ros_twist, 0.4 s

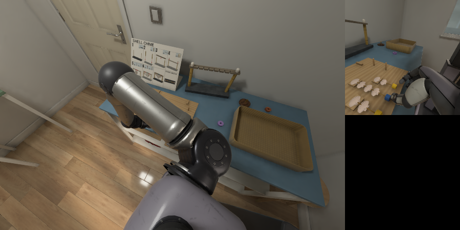R 339 -297 881, 8 -65 -76, -99 -16 4, 16, tips 13 19 104, 13 60 105, 6 36 63, -8 34 55. Base. Head -55 58. Camera 90 -58 1492, 30 -43 -85, -82 -57 0

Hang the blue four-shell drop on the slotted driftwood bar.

twist: {linear: {x: 0.000, y: 0.007, z: -0.020}, angular: {x: 0.01, y: 0.01, z: 0.00}}
gripper: {position: 0.016}
thumb: {thumb_x: 0.000, thumb_y: 0.000, thumb_z: 0.000}
index: {index_x: 0.000, index_y: 0.000, index_z: 0.000}
middle: {middle_x: 0.000, middle_y: 0.000, middle_z: 0.000}
ring: {ring_x: 0.000, ring_y: 0.000, ring_z: 0.000}
cmd_vel: {linear: {x: 0.000, y: 0.000}, angular: {z: 0.000}}
head: {pan: 0.00, tilt: 0.00}
